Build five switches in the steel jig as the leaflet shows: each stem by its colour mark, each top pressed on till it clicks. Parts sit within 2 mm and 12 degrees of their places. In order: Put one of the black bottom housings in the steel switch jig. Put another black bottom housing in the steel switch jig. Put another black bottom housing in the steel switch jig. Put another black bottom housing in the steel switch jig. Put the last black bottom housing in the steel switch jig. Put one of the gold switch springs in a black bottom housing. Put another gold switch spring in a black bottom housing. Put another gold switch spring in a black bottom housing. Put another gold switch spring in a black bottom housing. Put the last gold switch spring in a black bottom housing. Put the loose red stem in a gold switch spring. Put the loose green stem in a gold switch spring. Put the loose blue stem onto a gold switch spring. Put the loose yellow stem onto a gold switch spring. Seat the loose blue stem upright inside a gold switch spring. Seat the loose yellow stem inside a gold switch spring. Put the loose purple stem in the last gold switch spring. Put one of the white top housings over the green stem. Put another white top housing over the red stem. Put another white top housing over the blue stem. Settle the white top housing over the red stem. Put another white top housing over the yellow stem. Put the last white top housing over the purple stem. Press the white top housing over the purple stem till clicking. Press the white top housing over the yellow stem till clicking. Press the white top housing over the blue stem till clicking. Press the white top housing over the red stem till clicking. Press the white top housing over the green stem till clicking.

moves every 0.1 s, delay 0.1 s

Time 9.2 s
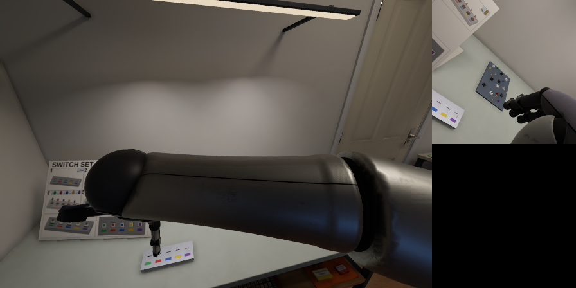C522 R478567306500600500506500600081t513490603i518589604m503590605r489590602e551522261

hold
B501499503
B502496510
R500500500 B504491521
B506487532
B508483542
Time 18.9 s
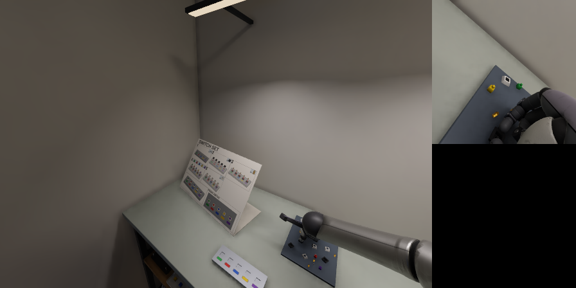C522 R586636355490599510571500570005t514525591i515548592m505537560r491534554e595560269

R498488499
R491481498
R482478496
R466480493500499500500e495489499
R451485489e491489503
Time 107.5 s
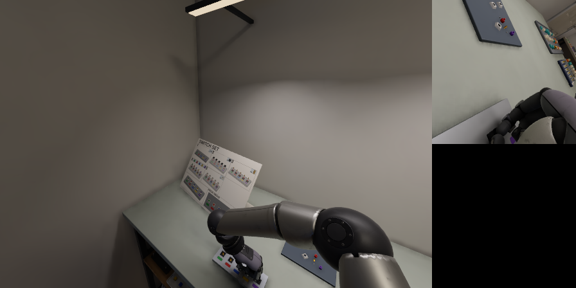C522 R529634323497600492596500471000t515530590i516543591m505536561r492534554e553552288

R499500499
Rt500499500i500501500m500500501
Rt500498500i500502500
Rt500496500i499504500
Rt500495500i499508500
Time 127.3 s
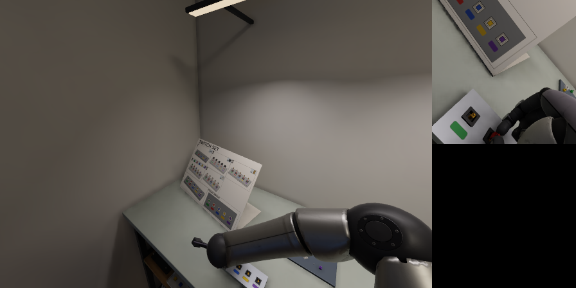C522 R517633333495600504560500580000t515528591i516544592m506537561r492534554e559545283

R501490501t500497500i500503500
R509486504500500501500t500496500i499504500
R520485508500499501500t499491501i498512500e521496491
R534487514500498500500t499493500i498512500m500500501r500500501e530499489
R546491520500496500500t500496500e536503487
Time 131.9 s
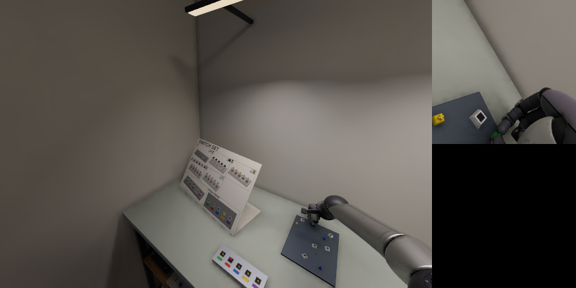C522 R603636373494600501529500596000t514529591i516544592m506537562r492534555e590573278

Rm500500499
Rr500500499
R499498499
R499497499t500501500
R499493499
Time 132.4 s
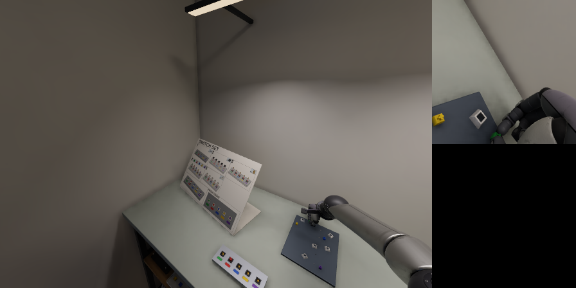C522 R603636373494600501529500596000t514528590i516544592m506537561r492534554e590573278

R499489499
R495484498e504495496
R487481495e505487492
R473481490500501500500e506479488
R459484484500502500500
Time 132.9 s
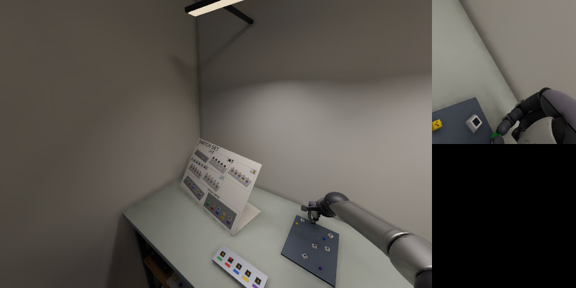C522 R601631373494600502529500596000t514528591i516544592m506537561r492534554e591571277

R447489480500504500500
R441494477500506500500
R439497477500507500500e490471496
R439498476500508500500e487475499
R438499476500508501500
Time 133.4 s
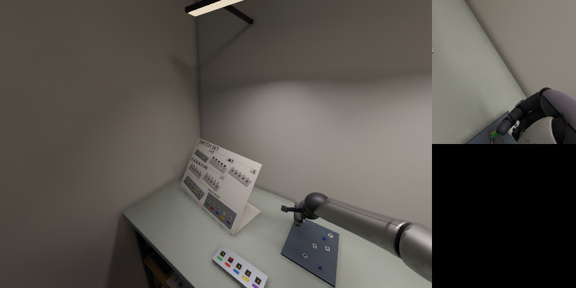C522 R580627365495600502535500594000t514528591i516544592m506537561r492534554e590557273

R438499476500509501500
R438499477500509500500
R438499477500509500500e473484511
R438499477500509500500e471487512
R439499477500509501500
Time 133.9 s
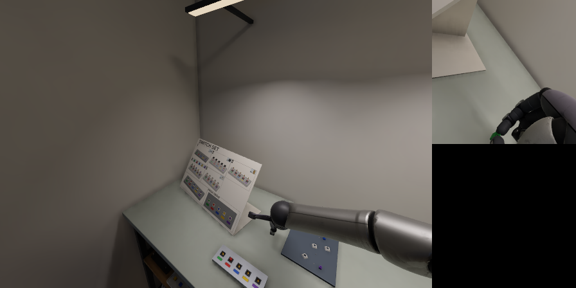C522 R554627355495600503546500589000t514528591i516544592m506537561r492534554e581548275

R438500477500508501500
R438500477499508500500
R438500477499508500500e459494514
R440501477500507500500e459497513
R446504479500506500500e463500511
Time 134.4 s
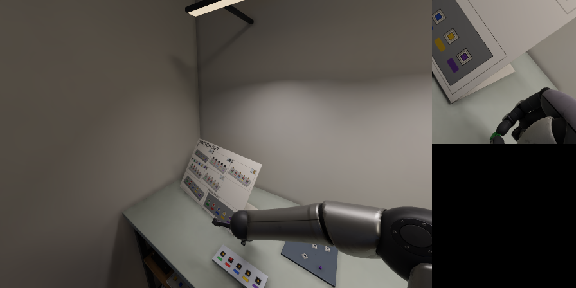C522 R528627345495600504557500582000t514528591i516544592m506537561r492534554e565544280

R457506483
R470509489
R483510494
R493509497
hold
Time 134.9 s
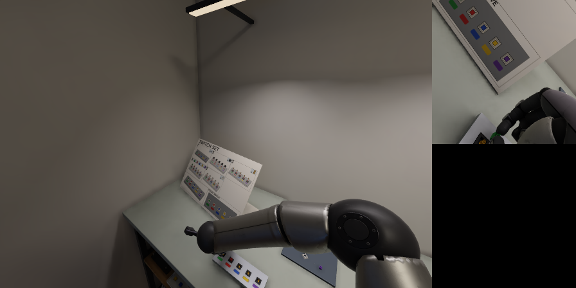C522 R511630338495600504562500579000t514528591i516544592m506537561r492534554e552545284

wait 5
R500500500
hold
hold
R500500499
hold
hold
hold
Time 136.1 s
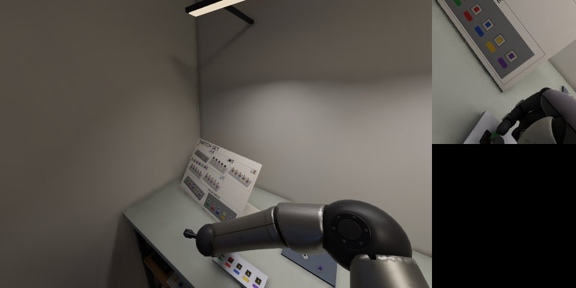C522 R510632338495600504562500579000t514528591i516544592m506537561r492534554e551545285

R500500500
R500501501500501500500
R500503501
hold
R499502499
R499501499
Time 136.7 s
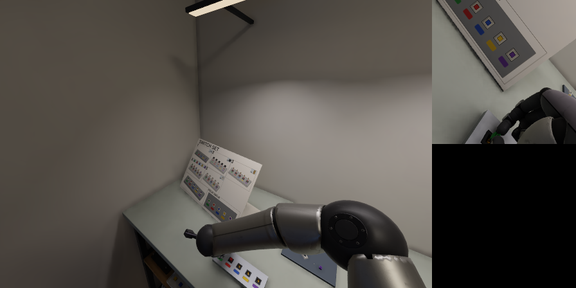C522 R511633338495600504562500578000t514528591i516544592m506537561r492534554e551546285

R499501498
hold
R499500499
hold
hold
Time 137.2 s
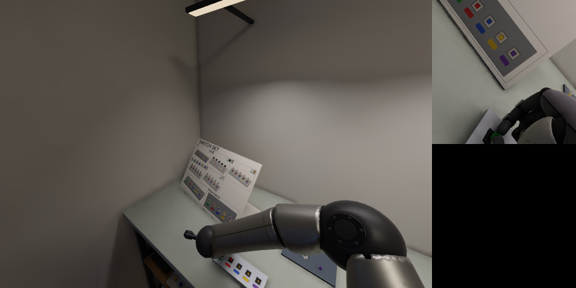C522 R510633338495600504562500578000t514528591i516544592m506537561r492534554e551546285

hold
R499499499499500499500t501500500i500499500
R499494499500500500500t500498500i500502500
R501490499t500497500i500503500
R510486501t499495500i499505500
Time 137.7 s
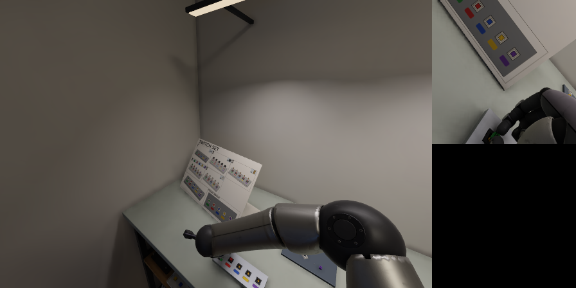C522 R510632338495600503562500578000t515528591i516545592m506537561r492534554e551546285

R522485503t499490501i498513500r500500501e522493492
R539488505500498500500t499494500m500500501e533494489
R552491507500497500500t500497500e542496485
R561495508500496500500e546498482
R564497509500495500500e548501480
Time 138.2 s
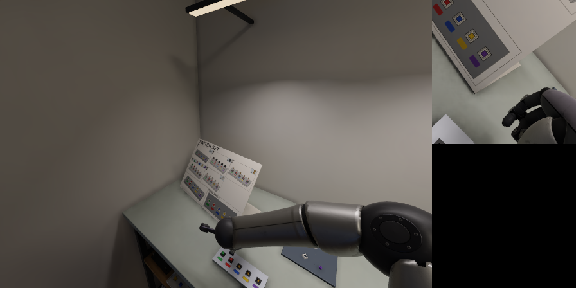C522 R524627340495600504560500580015t514520591i514558592m506537562r492534555e561543281

R565499509500494500500e547504479
R566500509500493500500e545507477
R566500509500493499500e542509476
R566499509501494499500
R565499509500494500500
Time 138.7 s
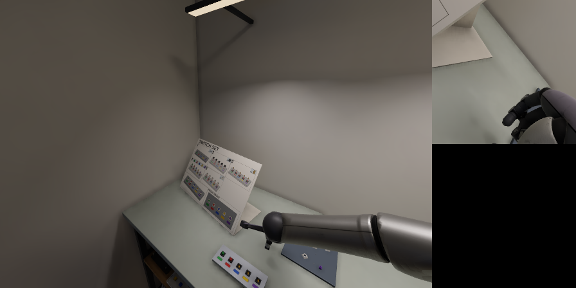C522 R553627345494600503553501585015t514520591i514558592m506537562r492534555e581545272

R565499510500494500500
R565499510500493500500
R566500509501493499500e527518481
R566500509501494499500e524520484
R565501509500495499500e520521488
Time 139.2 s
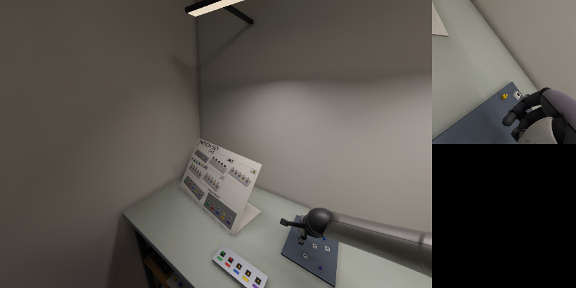C522 R579627349494600502545501589015t514520591i514558592m506537562r492534555e595550263

R560503508500496500500
R552506507
R537509505
R522509503
R510506501
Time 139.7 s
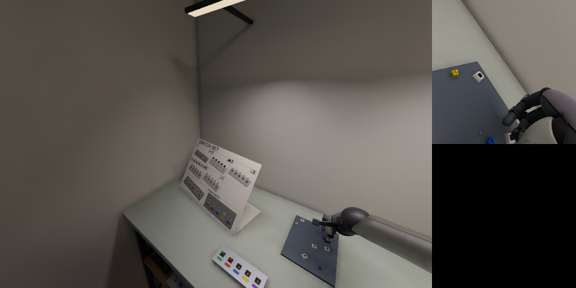C522 R604630353493600502540501592015t514520591i514558592m506537562r492534555e601559260

hold
R500500500500500499500
hold
hold
hold
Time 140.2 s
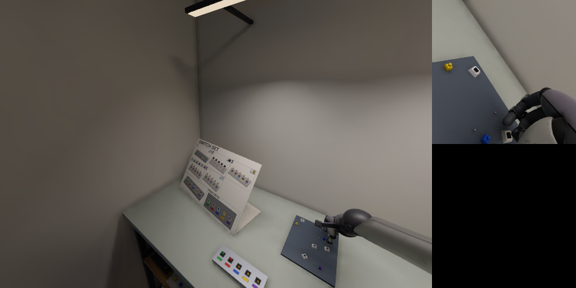C522 R606631354494600502540500592015t514520591i514558592m506537562r492534555e601560261

hold
hold
R498499499
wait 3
R499503500500499500500t501504500i501496500
R499507500t501505500i501495500
R499510500i501495500
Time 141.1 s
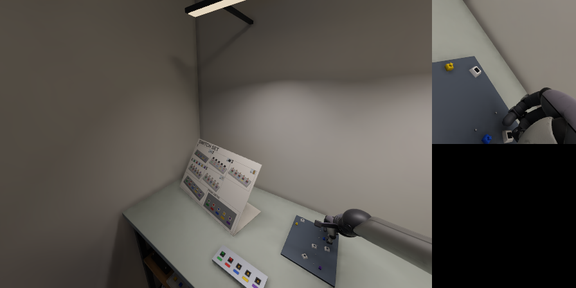C522 R606632354494600502540500592014t514521591i514558592m506537562r492534555e601560261

R499510500500499500500i500495500
R499507499i500495500
R499504499t500502500i501495500
Rt500503500i501495500
Rt500503500i501495500
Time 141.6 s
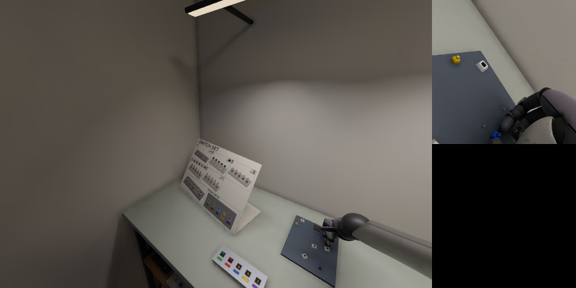C522 R606636354494600502539501592005t515526591i515550592m506537562r492534555e601562262

Rt499503500i500495500
Rt499504499i500495499
Rt500504499
Rt500500499i500499499
Rm499500499
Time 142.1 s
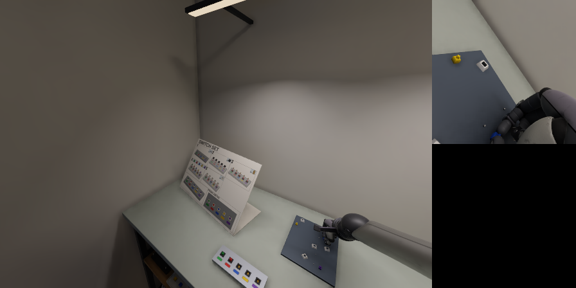C522 R606636354494600502539500592000t514529591i516544592m506537562r492534555e601562262

Rr500500499
hold
R499498499t500501500m500500499
R499494499
R499489499
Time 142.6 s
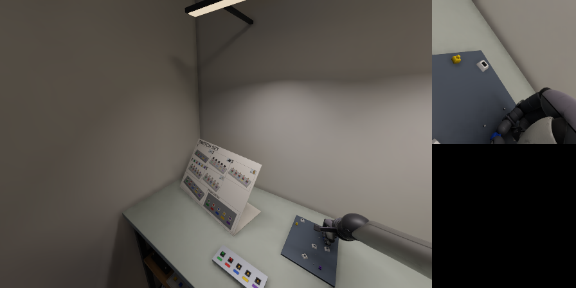C522 R606636354494600502539501592000t514528590i516544592m505537561r492534554e601562262

R495485498
R487481496
R474481492500501500500e500488491
R458484488500502500500e497484492
R447490484500504500500e493480495
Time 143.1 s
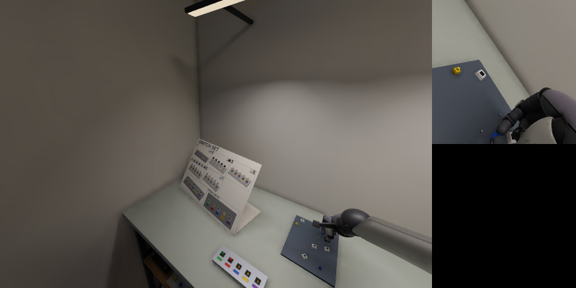C522 R602630353494600502539500592000t514528591i516544592m505537561r492534554e601558260

R441494483500505500500e489479500
R438497482500506500500e486480505
R437499482500507500500e484482509
R437499481500508500500e481483513
R437499481500508500500e477484516
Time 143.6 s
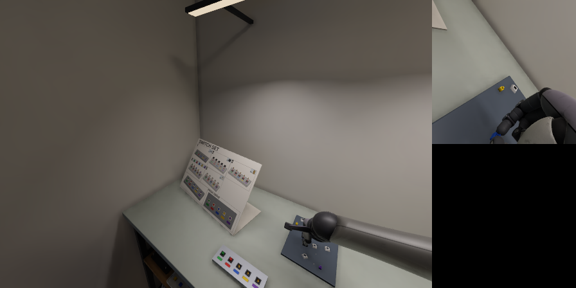C522 R578627345495600503546500589000t514528591i516544592m505537561r492534554e596550260

R437499481500507500500e474485518
R437499482500507500500e470486521
R437499482500507500500e466487522
R437500482500508501500e463489523
R438501481500507501500e460491523
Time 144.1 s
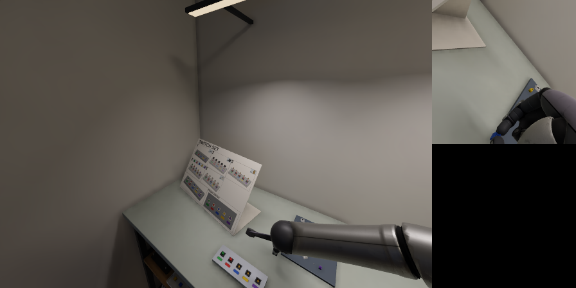C522 R551627337495600504555500583000t514528591i516544592m505537561r492534554e584543268

R440502482500507500500t501501500e458493522
R446504483500505500500e460497520
R456506487e467500517
R469508491499502500500t500501499e477503513
R483510495e486504509
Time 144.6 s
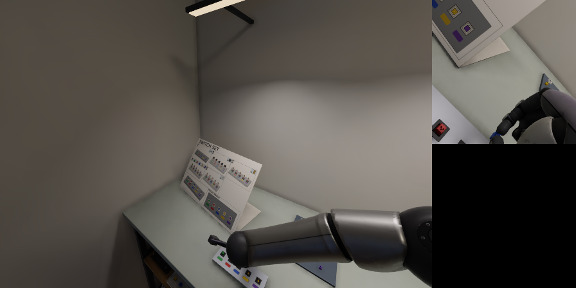C522 R527628330496600504563499578000t515528591i516544592m505537561r492534554e567541277

R493509497
R498505499
hold
hold
hold
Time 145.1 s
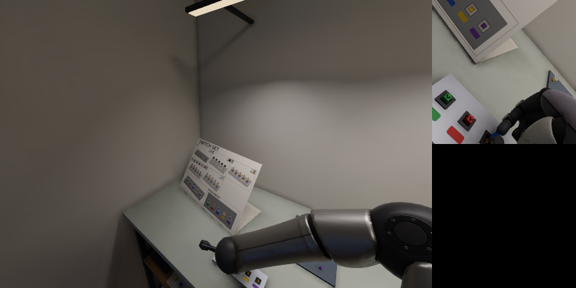C522 R523631328496600503563500577000t515528590i516544592m505537561r492534554e563542280

R500501500501496500500
R500502500501494500500
R500503500500494500500
hold
R499502500
R498501499
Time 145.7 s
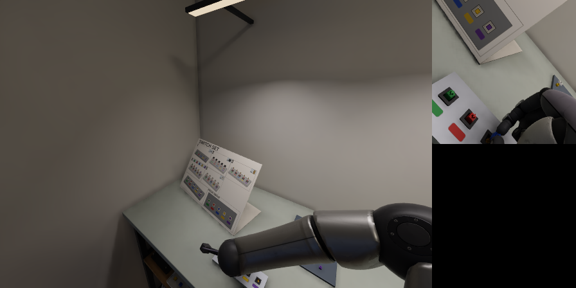C522 R523632329495600504559500581000t515528590i516544592m505537561r492534554e564542280

R498501499
R498501498
R499501499
hold
hold
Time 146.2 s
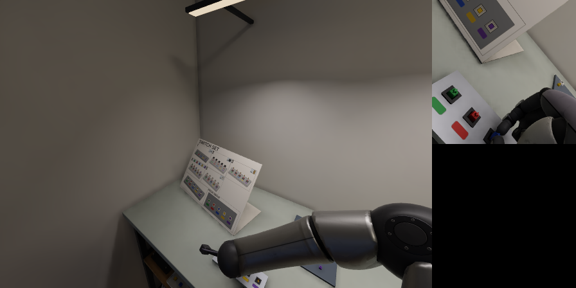C522 R523633328495600503559500581000t515528590i516544592m505537561r492534554e564542280

Rt500501500
hold
hold
hold
hold
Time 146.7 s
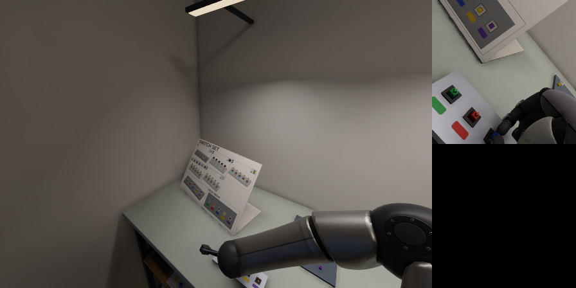C522 R523633328495600503558500581000t515528591i516544592m505537561r492534554e564542280

hold
hold
hold
hold
R499498499
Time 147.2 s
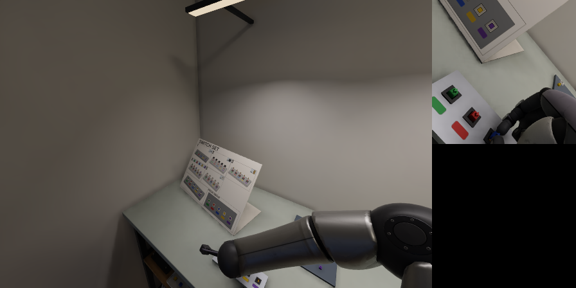C522 R523633328495600503559500581000t515528591i516544592m505537561r492534554e564542280

R499494499t500499500i500501500
R501489500t500498500i500502500
R510486506t500496500i500504500
R521485513t500492500i499511500m500500501
R535488522500501500500t499492500i498513500r500500501
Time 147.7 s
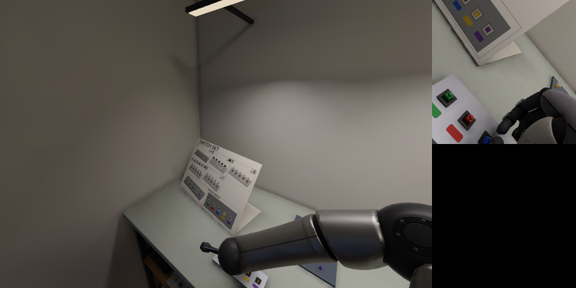C522 R524630329495600503558500581002t515527590i516546592m505537561r492534554e565541278

R546491529t499495500e530506490
R554495533500502500500i499505500m500500501e531511491
R558498535500502500500e529513493
R558499535501502500500e524514494
R558499535501502500500t500501500e521515497
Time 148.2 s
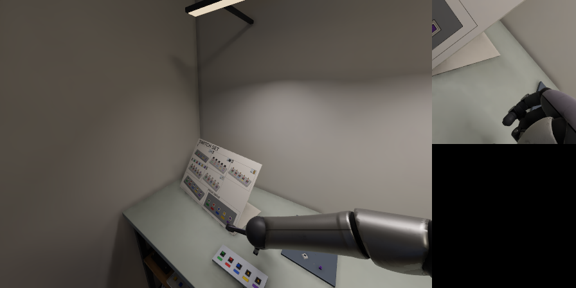C522 R543627341495600503560501580016t514520590i514559592m505537562r492534555e576544275

R558500535501502500500e517516499
R559500536500502500500e514518502
R559500536500502499500e510520505
R557500535500503499500e507522508
R553502532
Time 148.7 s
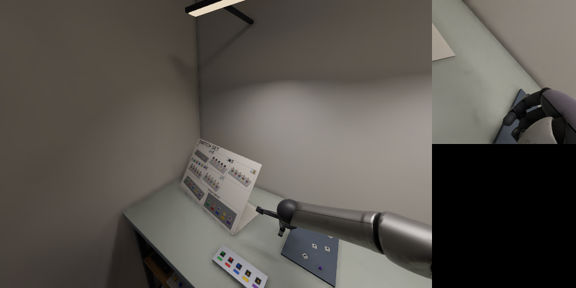C522 R569627358495600503562501578015t514520590i514559592m505537562r492534555e584551274

R546505528
R534509520
R521510513
hold
R502502502
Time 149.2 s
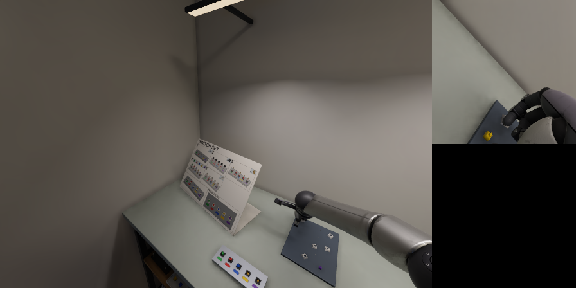C522 R587630369495600503564501577015t514520590i514559592m505537562r492534555e584560279

R499500500501500500500
R499499499
hold
hold
R499503499t501504500i501495500
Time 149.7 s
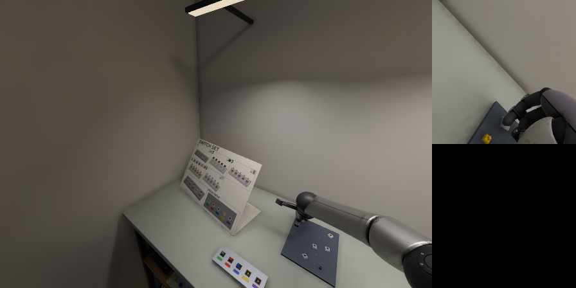C522 R588631370495600504564500577015t514520590i514559592m505537562r492534555e584561279

R499507499500499500500
R499510499t501504500i501495500
R500509500i500495500
R499507500500499500500t500502500i500495500
R499504499t500502500i500495500
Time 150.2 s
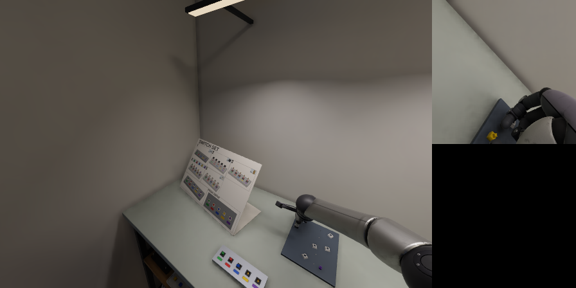C522 R588634370495600504563500578008t515525591i515553592m505537562r492534555e584562280

R499502499t500502500i501495500
Rt500503500i501495500
Rt500503500i501495500
Rt500504500i501495500
Rt500504500
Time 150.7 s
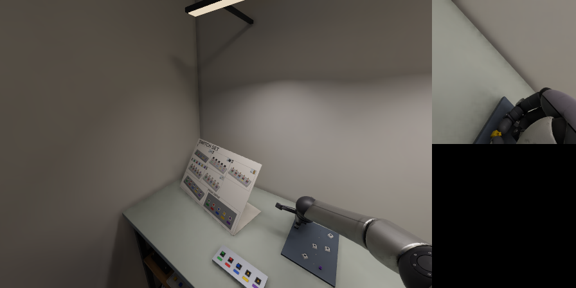C522 R588636370495600503563501578000t515528591i516546592m505537562r492534555e584563280

Rt500500499i500499499
Rm500500499
Rr500500499
R499498499
R499497499
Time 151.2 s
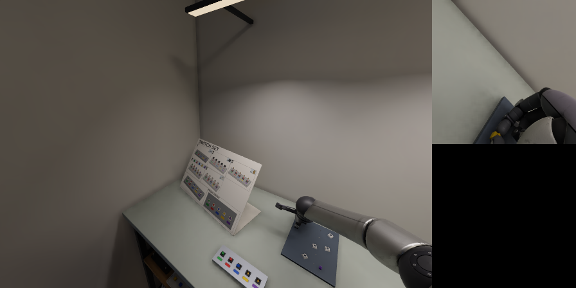C522 R588636370495600503563501578000t515528590i516544592m505537562r492534555e584563280

R499493499
R499489499t500501500m500500499
R496485496
R489482491
R479481484e505482488
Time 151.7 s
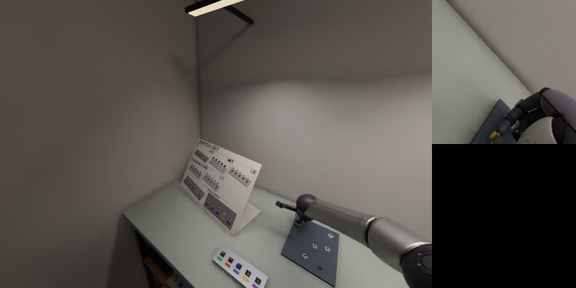C522 R588633369495600504563501578000t515528590i516544592m505537561r492534554e584561279

R467484475e505478485
R457489467e503477485
R451494462e499477486
R449497461e496479489
R449498460e494481492
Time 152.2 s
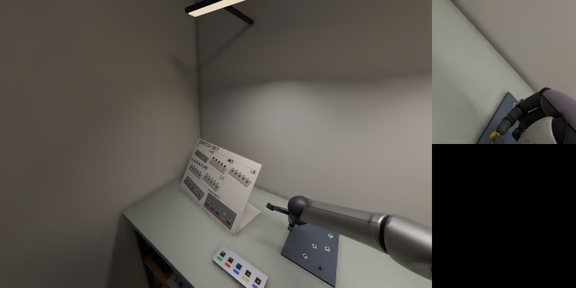C522 R574627359495600504563500578000t515528590i516544592m505537561r492534554e586552274

R449499460e491482495
R449499460e489484497
R449500460500499500500e486485499
R449499461e483486502
R449500461e480487504
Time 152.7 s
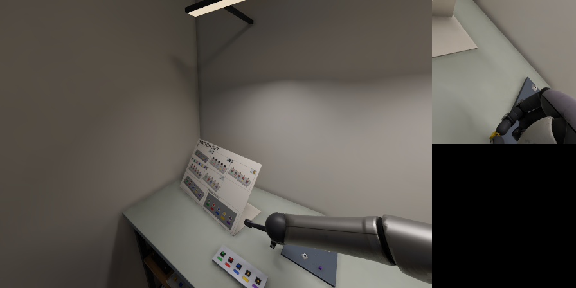C522 R552627341495600504562500578000t515528590i516544592m505537561r492534554e582544271

R450501462e477489507
R456504466e477493508
R464506473e479496509
R476509481
R487510489499500500500
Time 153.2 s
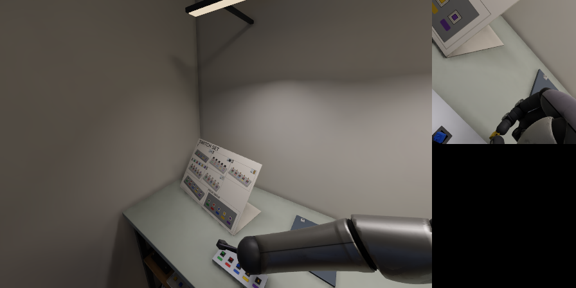C522 R533628326495600505562500579000t515528590i516544592m505537561r492534554e573540274

R494509495
hold
R499502500
hold
hold
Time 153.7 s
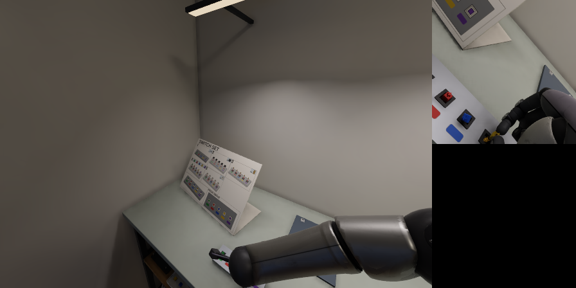C522 R530631323495600504562500579000t515528590i516544592m505537561r492534554e570540276

hold
R499501500500495500500
R499502500500491500500
R500502500500492500500
R500502500
R499502500
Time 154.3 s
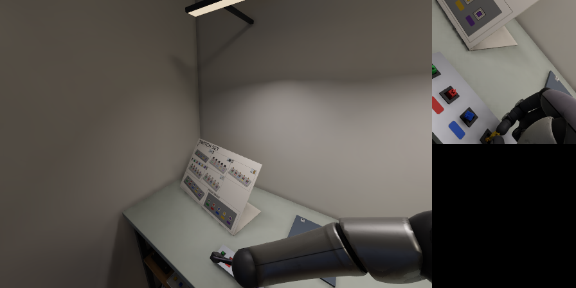C522 R530632324495600503555500583000t515528590i516544592m505537561r492534554e571541276

R498502499
hold
R498501499
R499500499
R499500499
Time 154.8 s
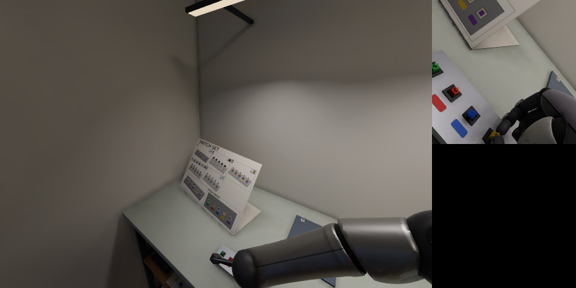C522 R529633323495600503555500583000t515528590i516544592m505537561r492534554e571541276

hold
hold
hold
hold
hold
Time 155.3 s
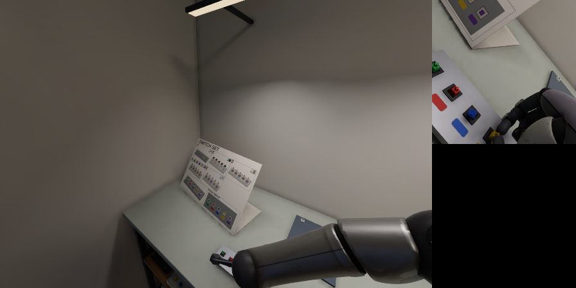C522 R529633323495600503555500583000t515528590i516544592m505537561r492534554e571541276

R499499500500500499500
hold
R499495500t500499500i500501500
R499491499t500498500i500502500
R500485499t500496500i500504500
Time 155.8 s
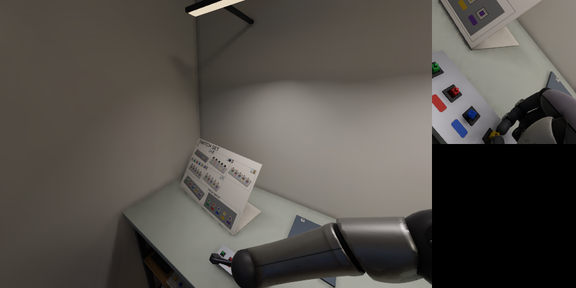C522 R529632323495600503555500583000t515528590i516544592m505537561r492534554e570541276

R499481499500499500500t500494500i499510500m500500501
R498485500500497499500t500497500r500500501
R497491500500494497500i499506500
R496497501499488493500i499502500m500500501e497499501
R495499502498484490500e494499503
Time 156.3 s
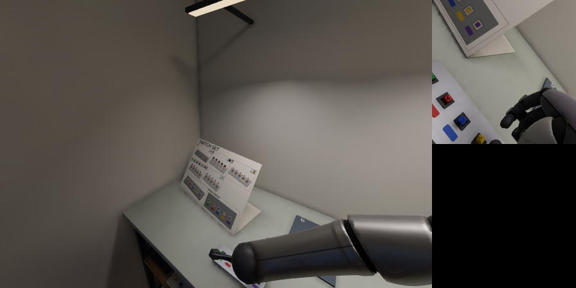C522 R529627323497600503551499586009t515524590i515554592m505537561r492534555e571538273

R493500502498481488500e491498503
R492500503498480487500e488497503
R490500503498480487500e487497503
R489500504498480487500
R487501504498480487500
